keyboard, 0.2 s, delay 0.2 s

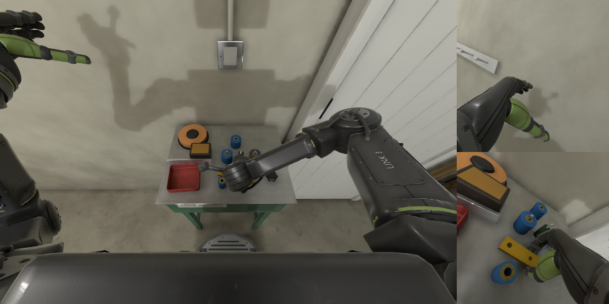R 35 547 281, 1 100 0, 24 0 97, 29, tips 15 23 124, 24 67 125, 7 68 125, -10 42 56, -22 42 51. L -345 119 366, 38 30 88, 77 43 -48, 96, tips 15 12 123, 21 -106 124, 4 -106 125, -13 -107 122, -28 -104 102. Base. Head 0 54. Camera 562, 0 81 58, 100 0 0

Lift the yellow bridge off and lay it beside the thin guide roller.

R> d2 r31 w2 z41 thumb 0 -8 0 index 0 10 0 middle 0 10 0 ring 0 -1 4 little 0 -2 3
